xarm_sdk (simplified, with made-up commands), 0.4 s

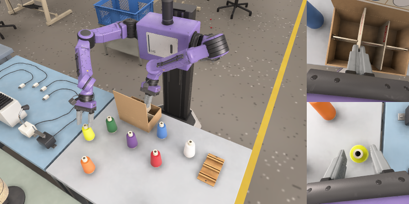R 699 -156 116, 53 9 -84, 18 -98 0, 52. L 439 58 97, 48 -3 -88, -6 -100 0, 2. Base. Camera 1154 535 1007, -59 -36 -72, -47 88 -5
right.set_servo_cartesian([699.0, -155.6, 115.6, 179.9, -32.4, 10.2])
right.set_gripper_position(473)
left.set_servo_cartesian([439.2, 58.0, 96.6, -179.9, -28.7, -3.7])
left.set_gripper_position(16)
base.move(0.0, 0.0, 0.0)

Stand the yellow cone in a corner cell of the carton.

right.set_servo_cartesian([701.0, -154.7, 107.2, 179.9, -32.5, 10.2])
right.set_gripper_position(111)
left.set_servo_cartesian([438.0, 58.1, 69.0, -179.8, -28.7, -3.7])
left.set_gripper_position(0)
base.move(-0.1, 0.0, 0.0)
